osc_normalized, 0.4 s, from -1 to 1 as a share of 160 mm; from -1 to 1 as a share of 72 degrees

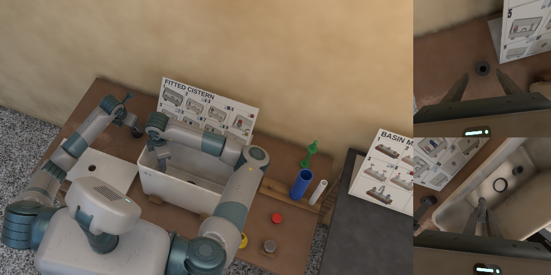R 514 7 201, 0 0 -100, -86 -51 0, 23. L 708 196 97, 31 -10 -94, -29 -96 0, 83. Base. Camera -211 -263 1643, 52 7 -85, 20 -98 4

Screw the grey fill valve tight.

[-0.003, -0.001, 0.001, 0.000, 0.007, 0.647, 0.49, 0.002, 0.001, -0.001, 0.000, 0.000, 0.000, -0.30, 0.000, 0.000, 0.000]
